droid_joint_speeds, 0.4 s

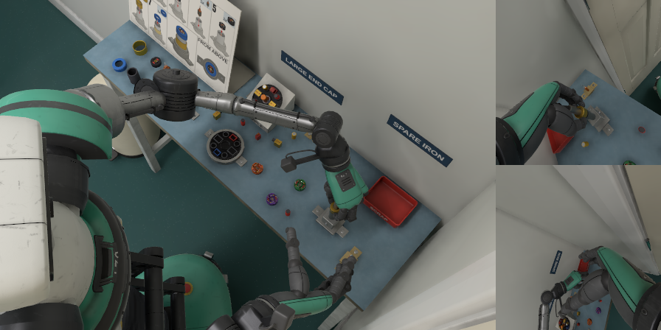R joints 17 13 -20 139 22 -82 110, 436 -10 378, 34 92 -22, 80 -40 -44, 96, tips 15 -12 123, 21 106 124, 4 106 125, -13 107 122, -28 104 102. L joints 43 36 -43 80 76 -68 -45, 527 149 107, 0 1 -100, -38 92 1, 19, tips 14 -29 124, 25 -62 126, 6 -63 125, -10 -40 59, -21 -40 54. Torso joints 390. Base. Camera 320 -202 1166, 2 41 -91, 99 -10 -3

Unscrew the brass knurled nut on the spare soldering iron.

[0.00, 0.00, 0.00, 0.00, 0.00, 0.00, 0.00, 0.00, 0.000, 0.000, 0.000, 0.000, 0.000, 0.000, 0.000, 0.000, 0.000, 0.000, 0.000, 0.000, 0.000, 0.000, 0.000, -0.47, -0.11, 0.20, 0.72, -1.84, -0.12, 2.67, 0.96, 0.000, 0.000, 0.000, 0.000, 0.000, 0.000, 0.000, 0.000, 0.000, 0.000, -0.002, -0.003, -0.001, -0.001, -0.003, 0.000, 0.000, 0.000, 0.000]
